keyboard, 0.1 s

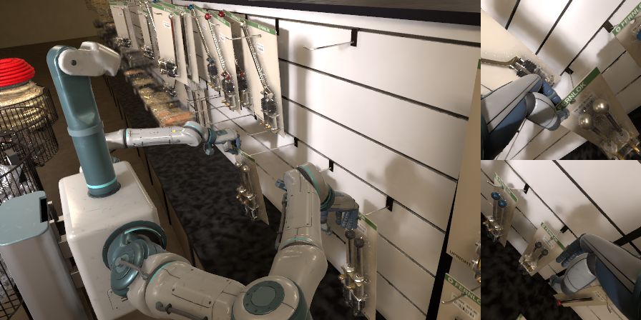R 190 576 720, 8 99 6, 79 -10 60, 27, tips 15 26 122, 21 69 123, 4 68 123, -12 69 119, -28 71 108. L -60 619 1276, 31 88 36, -83 43 -36, 0, tips 16 -39 121, 17 -52 120, 4 -48 123, -12 -48 118, -28 -51 106. Camera 1564, -4 46 89, 100 8 0

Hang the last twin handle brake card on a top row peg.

R> x1 L> a2 r12 s10
